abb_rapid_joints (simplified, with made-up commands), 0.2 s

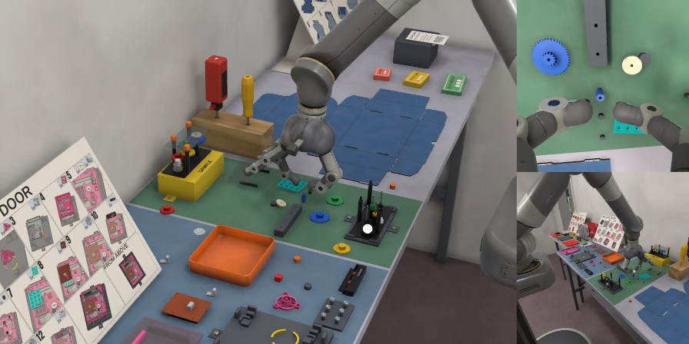R joints 28 39 22 106 -33 42 -3, 599 -99 41, 6 0 -100, 100 -2 6, 19, tips 0 -22 158, 30 123 159, 0 20 160, -30 124 157. Torso joints 732. Base. Camera -36 1360 1002, 39 -77 -50, -89 -46 1
MoveAbsJ [28.4,38.6,22.1,106.0,-32.9,42.1,-3.3], v10, fine, tool0;
g_MoveTo 19.5;
Set_thumb [0.0,-22.4,158.0];
Set_index [30.3,122.9,158.7];
Set_middle [0.0,20.4,160.0];
Set_ring [-30.3,124.0,157.2];
Set_torso [732.1];
Set_base [0.0,0.0,0.0];

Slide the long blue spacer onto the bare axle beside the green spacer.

MoveAbsJ [28.5,38.4,22.1,106.4,-32.8,41.4,-3.1], v10, fine, tool0;
g_MoveTo 19.6;
Set_thumb [0.0,-22.5,157.9];
Set_index [30.3,124.8,157.5];
Set_middle [0.0,20.5,160.0];
Set_ring [-30.3,124.3,157.0];
Set_base [-0.1,-0.1,0.0];
